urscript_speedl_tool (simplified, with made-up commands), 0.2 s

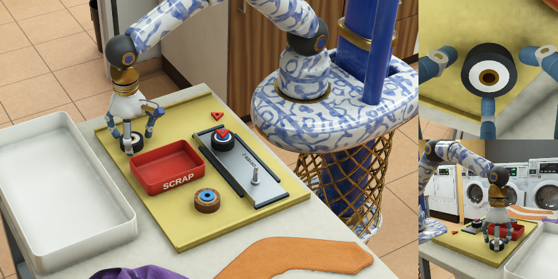R -192 1074 1325, 1 100 1, -87 2 -50, 72, tips 0 -44 147, 38 22 146, -38 22 147. Camera 1107, 0 63 78, 100 0 0

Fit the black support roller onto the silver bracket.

speedl(in_tool([0.004, -0.003, 0.021, 0.00, 0.00, 0.00]), a=5)
rq_move(126)
set_thumb([0.000, 0.000, 0.000])
set_index([0.000, 0.000, 0.000])
set_middle([0.000, 0.000, 0.000])
